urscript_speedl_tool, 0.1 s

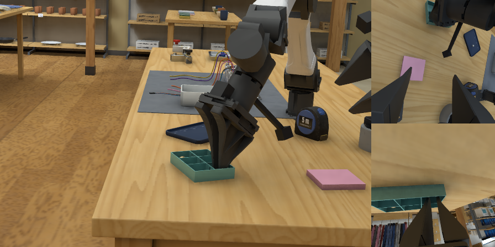R 75 320 974, -46 80 -38, 63 0 -77, 12. L 275 183 959, -54 79 29, -11 -42 90, 75. Camera 341, 1 25 97, 100 -5 0

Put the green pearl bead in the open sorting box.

speedl(in_tool([-0.053, -0.023, -0.143, 0.02, 0.05, -0.01]), a=5) # right
rq_move(215) # right
speedl(in_tool([0.000, 0.000, 0.000, 0.00, 0.00, 0.00]), a=5) # left
rq_move(0) # left
